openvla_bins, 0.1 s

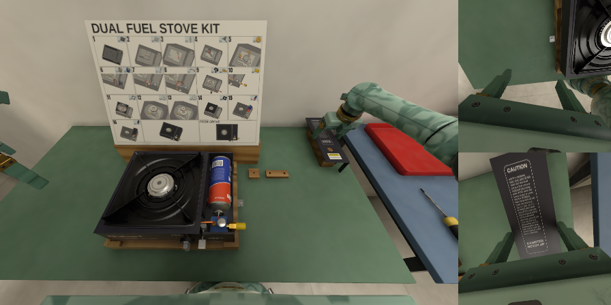R 397 -68 662, -1 47 88, 100 1 0, 85. L -431 48 339, 0 65 76, 94 26 -23, 87. Base. Head 0 50. Camera 546, 0 -64 -76

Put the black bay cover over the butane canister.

128 128 127 128 128 128 175 128 128 128 128 128 128 202 128 128 128 128 128
